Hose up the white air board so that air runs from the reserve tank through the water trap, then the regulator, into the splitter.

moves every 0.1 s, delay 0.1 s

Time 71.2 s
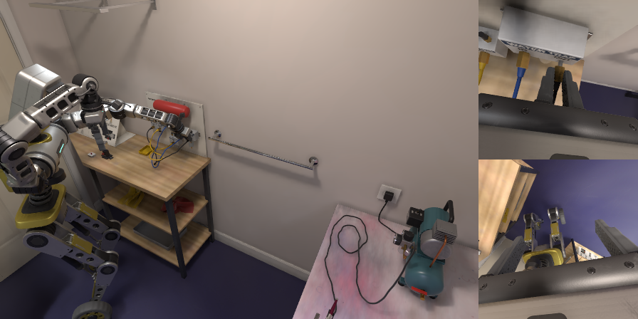C535 R373635473500600500527500404110e333604419 L425714609527583549587500451013e339656591

L504501507
L503500507501500499500
L504500509
L505500511502500499500
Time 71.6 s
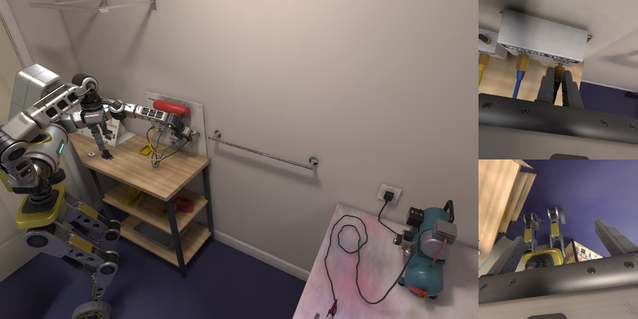C535 R373635473500600500527500404110e333604419 L425714609527583549587501451013e340657590

L506500512
L507499513503500498500
L507499513
hold
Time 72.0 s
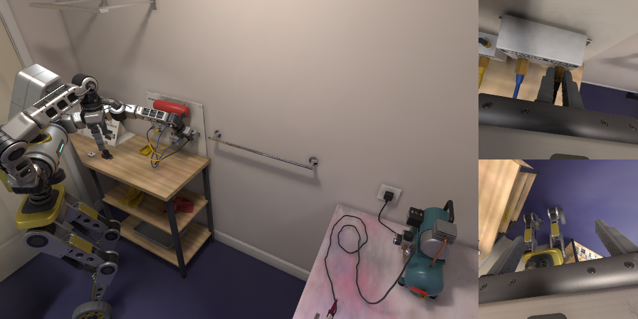C535 R373635473500600500527500404110e333604419 L426714611526583549587501451014e340658589

hold
L505499511502500497500
L504499508
L502500505501500498500
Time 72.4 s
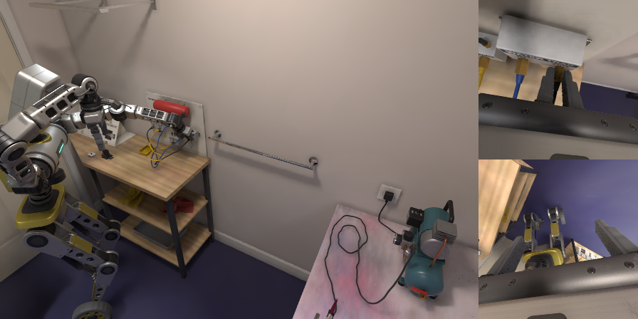C535 R373635473500600500527500404110e333604419 L426714611527583549587501451013e341658589

L501500502
L499501499500500499500
hold
L499501499
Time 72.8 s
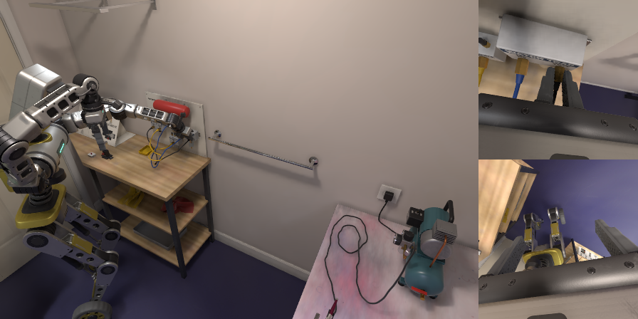C535 R373635474500600500527500404110e333604419 L426714611528582549587500451013e340657591

hold
hold
L499501499499500501517
hold
hold
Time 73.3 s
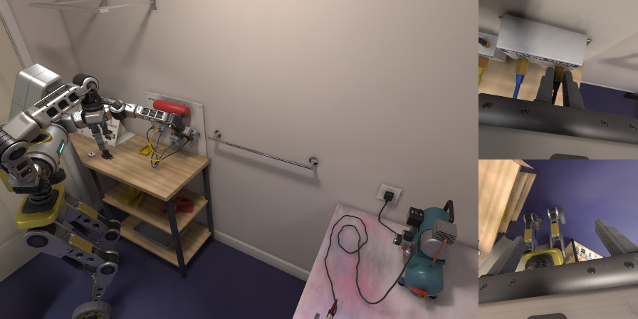C535 R373635474500600500527500404110e333604419 L426715610527583549587500451029e340657591

hold
L498494496
L494482490
L490471483500499500517
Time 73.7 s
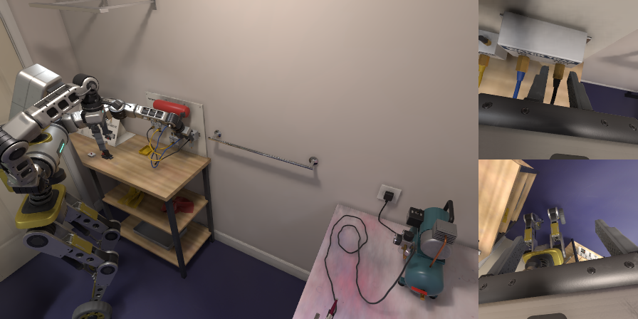C535 R373635474500600500527500404110e333604419 L425713609527583549587500451030e339656591

L487465477
L485463473500500500533
L484463472
L485466473500500500523
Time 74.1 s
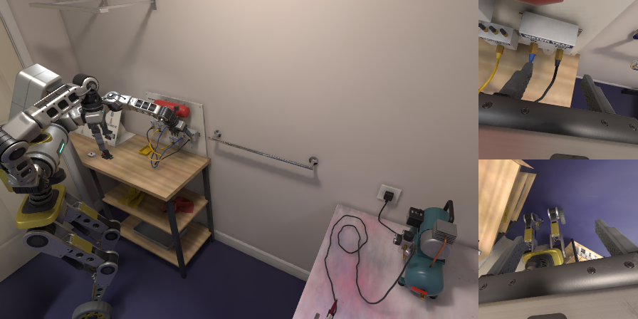C535 R373635474500600500527500404110e333604419 L419698599527583549587500451078e336646593

L487471476
L490477481500500501510
L493483486
L495490491
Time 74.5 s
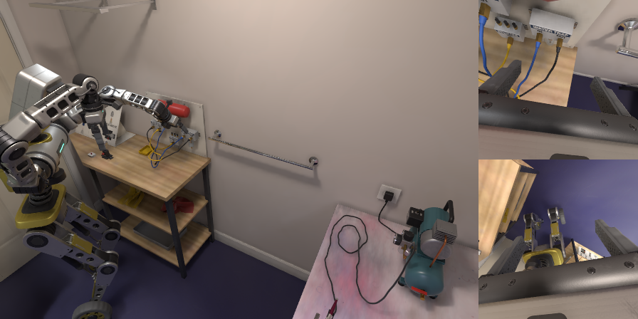C535 R373635474500600500527500404110e333604419 L414687590527583549587500451110e334638593

L498495496
hold
hold
hold
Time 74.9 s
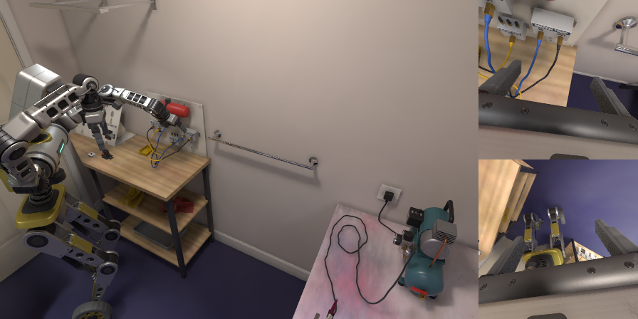C535 R373635474500600500527500404110e333604419 L413685588527583549587501451110e333636592

hold
hold
hold
hold
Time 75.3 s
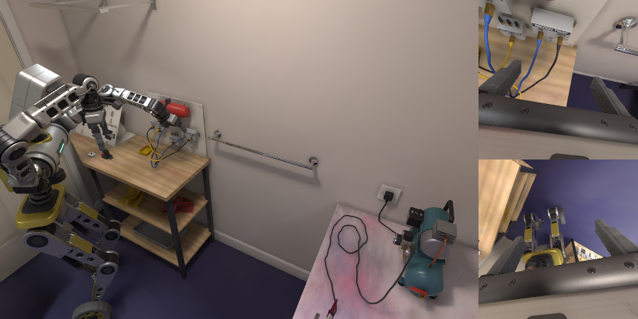C535 R373635474500600500527500404110e333604419 L413685588527583549587501451110e333636592

hold
hold
hold
hold
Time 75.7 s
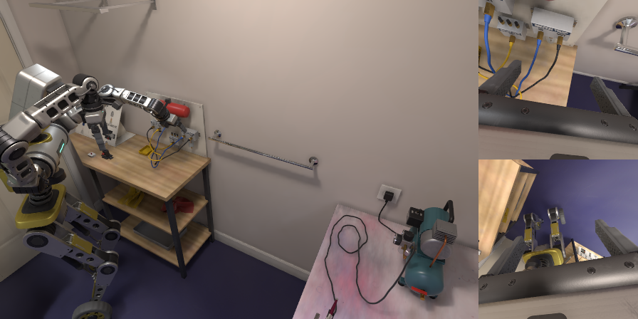C535 R373635474500600500527500404110e333604419 L413685588527583549587501451110e333636592

done
